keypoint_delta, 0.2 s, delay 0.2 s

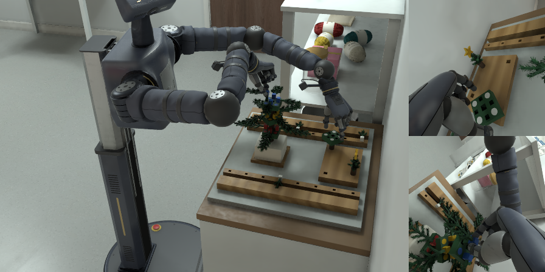R 169 813 1452, 37 92 -12, 36 -2 93, 1, tips 15 36 124, 16 59 125, 7 45 63, -10 43 56, -22 41 51. L 414 983 1441, 0 100 0, -43 0 91, 50, tips 15 -2 125, 15 -91 125, 6 -44 74, -10 -40 66, -21 -39 59. Base. Camera 1100, -3 56 83, 100 5 0

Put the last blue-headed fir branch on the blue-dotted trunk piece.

R498503497503500508500499499t501510497i501490497m500499500r500500500l501499501 L500500500t500499500i500500500m500501500r500500500l499500499 B500500500
